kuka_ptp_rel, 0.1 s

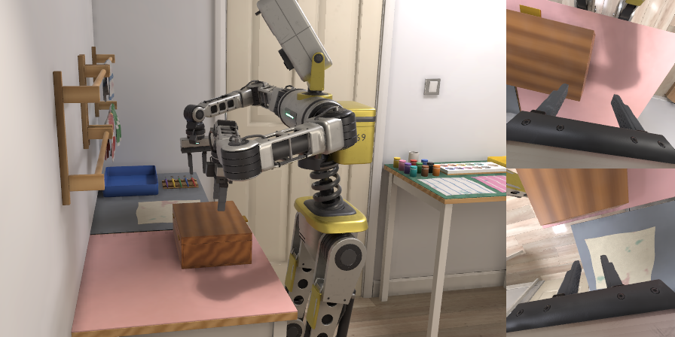R joints 104 87 -115 115 87 -82 -62, 332 -403 197, -5 0 -100, 100 0 -5, 37. L joints 80 25 -88 122 77 -89 96, 325 26 218, 7 -8 -99, 2 100 -8, 80. Torso joints 486. Base. Camera 572 1535 716, -22 -94 -25, -98 22 2

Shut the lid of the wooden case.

L: PTP_REL {A1 0.11, A2 3.77, A3 0.61, A4 0.68, A5 0.77, A6 0.11, A7 -2.85}
